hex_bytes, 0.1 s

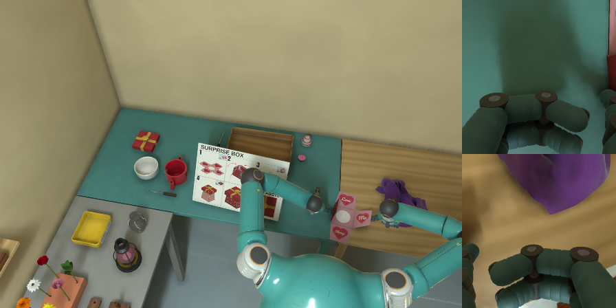R 683 1571 840, 35 91 21, 88 -23 -42, 34, tips 0 -72 147, 12 -22 98, -12 -22 98. L 381 1633 961, 23 87 44, 93 -5 -37, 34, tips 0 73 146, 12 22 98, -12 22 98. Base. Camera 1647, -1 79 62, 100 1 0

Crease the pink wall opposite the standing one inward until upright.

81C7A076C75A7FB803B62800800800800800800800800800800800800800800800B58800800800800800800800800800800800800
